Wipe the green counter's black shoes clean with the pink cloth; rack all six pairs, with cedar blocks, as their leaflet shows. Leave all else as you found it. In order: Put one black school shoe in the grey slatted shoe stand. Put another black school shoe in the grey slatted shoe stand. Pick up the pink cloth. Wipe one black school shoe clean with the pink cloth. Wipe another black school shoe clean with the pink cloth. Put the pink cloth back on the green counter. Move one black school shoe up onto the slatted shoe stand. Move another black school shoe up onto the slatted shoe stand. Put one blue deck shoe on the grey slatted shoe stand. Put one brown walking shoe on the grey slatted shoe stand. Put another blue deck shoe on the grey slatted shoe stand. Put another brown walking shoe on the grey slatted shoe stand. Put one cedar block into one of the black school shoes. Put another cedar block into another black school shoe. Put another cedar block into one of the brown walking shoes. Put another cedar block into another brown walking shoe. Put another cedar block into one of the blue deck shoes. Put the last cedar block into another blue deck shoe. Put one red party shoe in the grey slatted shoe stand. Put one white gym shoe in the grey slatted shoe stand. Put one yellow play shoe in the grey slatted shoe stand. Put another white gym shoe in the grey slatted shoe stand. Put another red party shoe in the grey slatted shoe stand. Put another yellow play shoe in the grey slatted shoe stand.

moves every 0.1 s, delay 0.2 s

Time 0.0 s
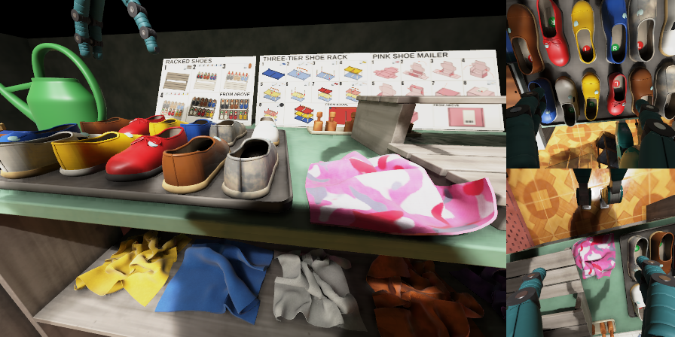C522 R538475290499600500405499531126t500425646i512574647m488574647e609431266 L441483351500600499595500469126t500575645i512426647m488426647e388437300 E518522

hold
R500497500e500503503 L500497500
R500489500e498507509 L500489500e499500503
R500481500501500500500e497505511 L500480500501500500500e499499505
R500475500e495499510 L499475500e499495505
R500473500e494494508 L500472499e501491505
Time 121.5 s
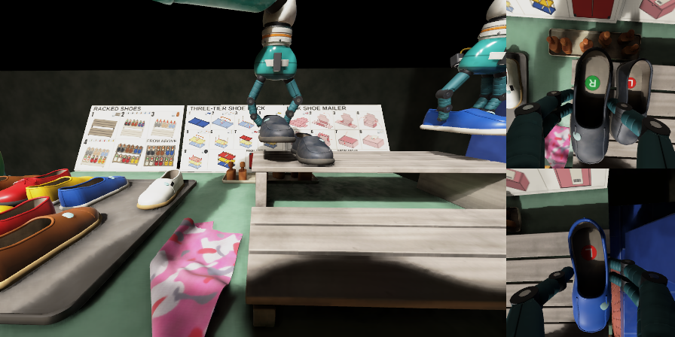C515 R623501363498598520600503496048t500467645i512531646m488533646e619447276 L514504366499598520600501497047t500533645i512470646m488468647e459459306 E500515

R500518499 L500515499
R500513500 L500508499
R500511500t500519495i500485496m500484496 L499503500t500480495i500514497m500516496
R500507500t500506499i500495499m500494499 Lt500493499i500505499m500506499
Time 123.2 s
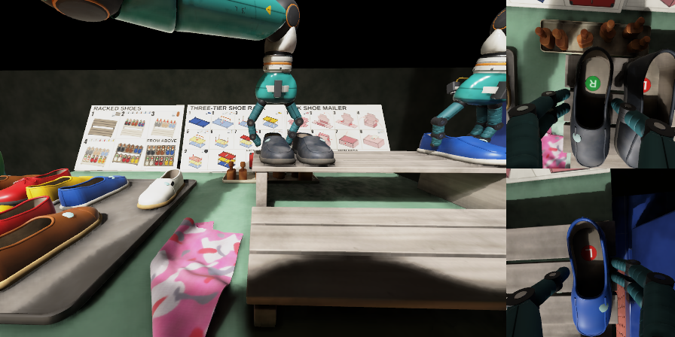C515 R623513362497598520600504496060t500461645i512538646m488538646e621452275 L514513366499598520600501497059t500539645i512463646m488462647e458464307 E500515

R469471500498501500500e491484504 L487461501499501500500
R453485500497501499500 L475479501498502500500t500502500
R442495500496501499500 L458500504497502500500
R437499500496502500500 L446515505496503501500
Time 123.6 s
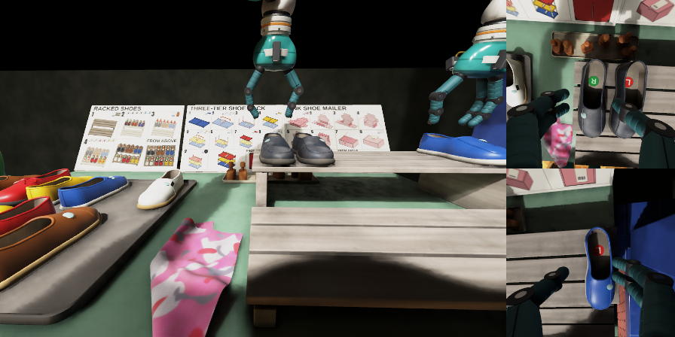C515 R616500362497598520600504496063t500459646i512539647m488540647e619446276 L512496366500598519600501496063t500541645i512461646m488461647e458455306 E500515

R435500500496502500500 L440523505495504501500
R435500500497501500500e476492519 L440524504495504500500
R435500500497501500500e472493521 L439525504495503500500
R435500499496502500500e468494522 L438525504495503501500
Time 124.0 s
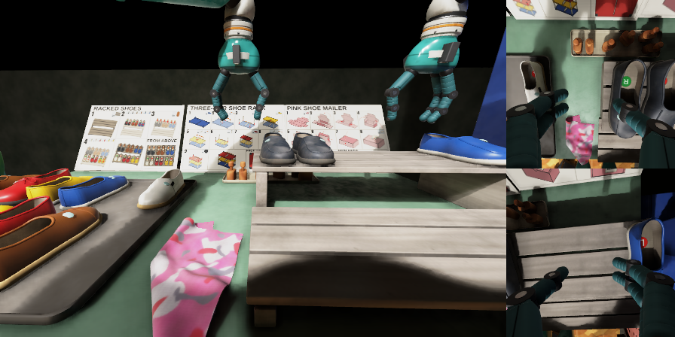C515 R590499362498599514600503493064t500459646i512540647m488540647e612443281 L491500368500599514600501492064t500541645i512460646m488460647e440458308 E500515

R435500499496502500500e466496521 L439525505495504501500
R436500500497502500500e462496521 L439525505496504500500
R436500500497501500500 L441524504496504500500
R435500500497501500500 L445522504496503500500
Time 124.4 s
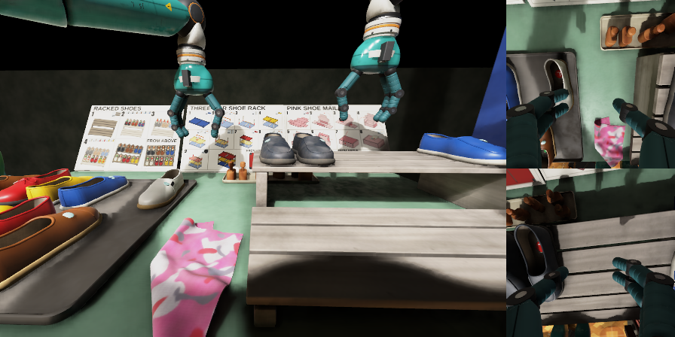C515 R561499362499600510600502490064t500459646i512540647m488540647e599441291 L464511370500600506599501486064t500541645i512460646m488460647e422464306 E500515

R436500500497502500500 L458516503497502500500
R436500500497502500500 L473511502498502500500
R438500500497501500500 L488505501
R442500501497501500500
